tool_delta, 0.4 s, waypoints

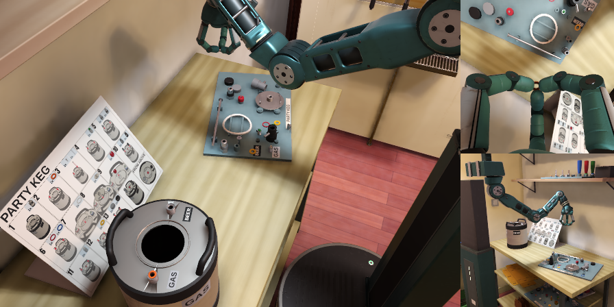R -24 614 957, 1 100 0, -19 0 -98, 9, tips 0 -14 136, 10 6 137, -11 6 137. Base. Camera 1705, 0 73 68, 100 0 0

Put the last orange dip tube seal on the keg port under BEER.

R456610501500500458491t500502498i495497496m505497495
